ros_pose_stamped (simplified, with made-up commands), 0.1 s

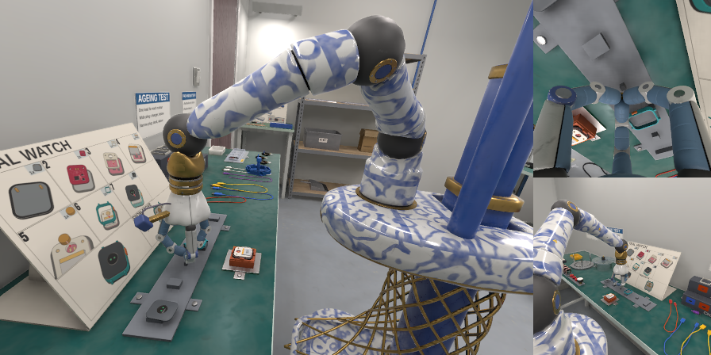R 508 294 829, 1 0 -100, 60 -80 0, 4, tips 0 -11 133, 9 5 133, -8 4 133. Camera 298 702 1170, 14 -93 -33, -98 -18 9
pose: {position: {x: 0.5079, y: 0.2937, z: 0.8295}, orientation: {x: 0.948, y: 0.318, z: 0.003, w: 0.002}}
gripper: {position: 0.0036}
thumb: {thumb_x: 0.0000, thumb_y: -0.0106, thumb_z: 0.1326}
index: {index_x: 0.0089, index_y: 0.0049, index_z: 0.1327}
middle: {middle_x: -0.0077, middle_y: 0.0042, middle_z: 0.1326}

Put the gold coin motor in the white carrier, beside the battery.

pose: {position: {x: 0.4924, y: 0.2865, z: 0.8462}, orientation: {x: 0.948, y: 0.318, z: 0.002, w: 0.002}}
gripper: {position: 0.0000}
thumb: {thumb_x: 0.0000, thumb_y: -0.0091, thumb_z: 0.1314}
index: {index_x: 0.0067, index_y: 0.0041, index_z: 0.1314}
middle: {middle_x: -0.0055, middle_y: 0.0027, middle_z: 0.1306}
